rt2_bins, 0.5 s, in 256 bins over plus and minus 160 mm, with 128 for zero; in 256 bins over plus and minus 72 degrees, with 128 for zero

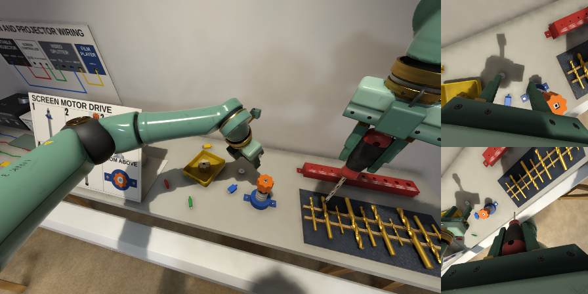R 372 -201 308, -2 0 -100, -53 -84 0, 32. L 532 -36 112, 28 -30 -91, -71 -70 1, 56. Base. Camera 146 10 524, 72 9 -69, 12 -99 0

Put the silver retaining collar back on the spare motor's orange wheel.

0 128 128 128 128 128 128 255 148 140 78 128 128 136 166 128 128 128
